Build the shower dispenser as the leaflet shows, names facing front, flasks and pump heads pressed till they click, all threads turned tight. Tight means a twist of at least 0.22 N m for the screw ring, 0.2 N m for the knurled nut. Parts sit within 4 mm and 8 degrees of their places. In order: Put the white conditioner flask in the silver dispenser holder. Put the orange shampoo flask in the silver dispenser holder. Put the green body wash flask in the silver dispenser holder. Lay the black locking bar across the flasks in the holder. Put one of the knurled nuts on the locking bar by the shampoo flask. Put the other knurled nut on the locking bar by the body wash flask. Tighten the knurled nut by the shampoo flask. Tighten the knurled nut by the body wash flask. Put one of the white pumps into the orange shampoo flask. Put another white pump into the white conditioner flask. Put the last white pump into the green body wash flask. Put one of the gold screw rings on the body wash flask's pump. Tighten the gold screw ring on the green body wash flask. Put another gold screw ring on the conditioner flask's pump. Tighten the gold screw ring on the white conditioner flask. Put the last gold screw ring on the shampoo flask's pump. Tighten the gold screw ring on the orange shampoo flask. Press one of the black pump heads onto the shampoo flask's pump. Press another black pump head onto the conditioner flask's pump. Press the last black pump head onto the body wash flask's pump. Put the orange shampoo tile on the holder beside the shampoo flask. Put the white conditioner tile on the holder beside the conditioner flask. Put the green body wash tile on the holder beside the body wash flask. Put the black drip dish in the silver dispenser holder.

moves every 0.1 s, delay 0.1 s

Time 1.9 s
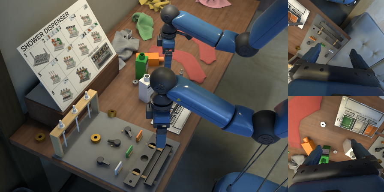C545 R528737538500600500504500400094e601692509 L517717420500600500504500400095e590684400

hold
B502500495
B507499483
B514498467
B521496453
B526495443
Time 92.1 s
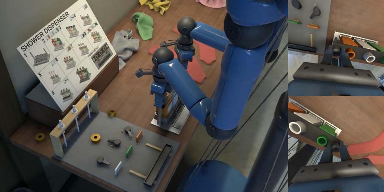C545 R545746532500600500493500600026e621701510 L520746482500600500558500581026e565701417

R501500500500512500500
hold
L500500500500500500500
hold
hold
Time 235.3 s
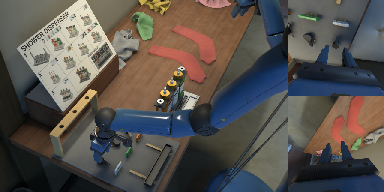C545 R606702579482590539409500459032e642701501 L464766430485599508455500411045e549688411

L495519502
L496519502
L497514502
L499510501
hold
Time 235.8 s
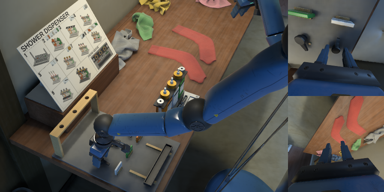C545 R606702579483590539409500459032e642701501 L462775431484598508455500411045e544684412

hold
hold
hold
L500500500500500500460
L500500500500500500460
L500500500500500500460
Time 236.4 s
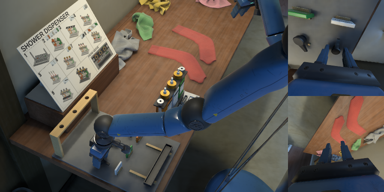C545 R606702579483590539409500459032e642701501 L462775431484598508455500411037e543684412

L500500500500500500463
hold
hold
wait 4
L500488500
L503476503
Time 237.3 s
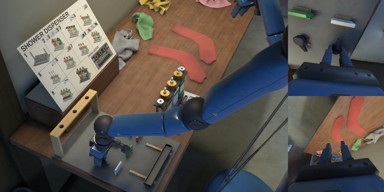C545 R606702579483590539409500459032e642701501 L462773431484598508455500411027e545685412

L515469514
L528467525
L535469532
L537471536
L538472536
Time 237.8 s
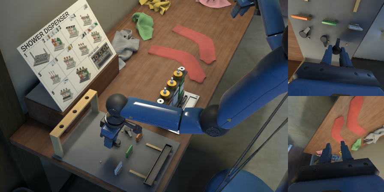C545 R606702579483590539409500459032e642701501 L476756445483598508455499411027e561694414

L538473536
L538473536
L538473536
L538473536
L538473536
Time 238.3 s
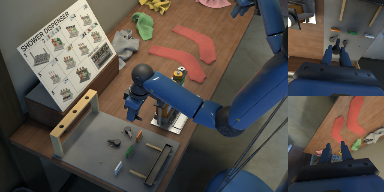C545 R606702579483590539409500459032e642701501 L497741465483598508455499411027e572697417

L538472536
L538472536
L537473536
L536476534500499499500
L532484530
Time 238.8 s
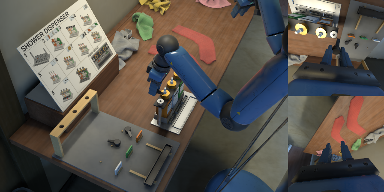C545 R606702579483590539409500459032e642701501 L517726485484598507456499410027e576696424

L526494525
L516504516
L507510507
L502508502
hold
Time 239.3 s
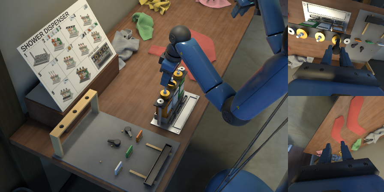C545 R606702579483590539409500459032e642701501 L525727492484598507456500410027e578696427

hold
hold
L501500500
hold
hold
hold
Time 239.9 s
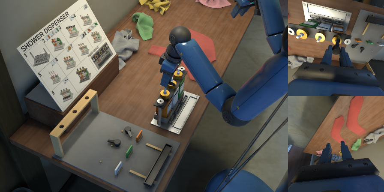C545 R606702579482590539409500459032e642701501 L525727492484598507456500410027e578696426

L500505499500501500500
L500511498501502500500
L500512498
L500509499500501500500
L500505500
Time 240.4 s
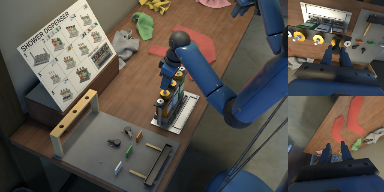C545 R606702579482590539409500459032e642701501 L525732492485598509454500411027e579697425

hold
hold
hold
L500508500
L499514501
L500517501
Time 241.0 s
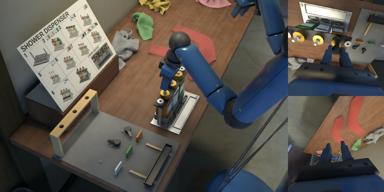C545 R606702579482590539409500459032e642701501 L525733492484598509454500411027e579697425

L499521500
L499520501
hold
hold
L500513500
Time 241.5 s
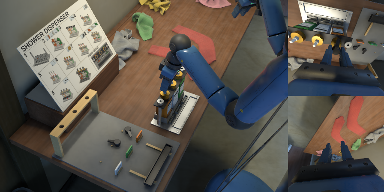C545 R607702578482590539409500459032e642701500 L525734492483598509454500411027e579697424

L500509500
L501505500
L501502500499500499510
L501501500
L501501500500500499500
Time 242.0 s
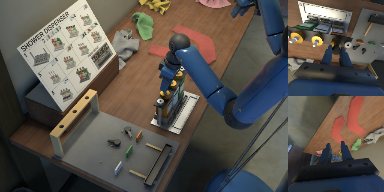C545 R606702579483590539409500459032e642701501 L525734492484598508454500411027e579697424

hold
hold
hold
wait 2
L502487499
L501475497500500500508
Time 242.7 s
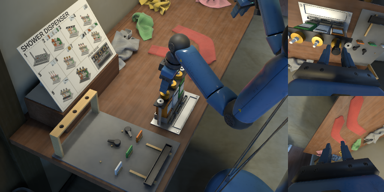C545 R606702579483590539409500459032e642701501 L525732492485598508454500411037e579697424

L492472488499498499500
L480476479498497497500
L468494472498496496500
L461513469498496497500
L459522469499496497500
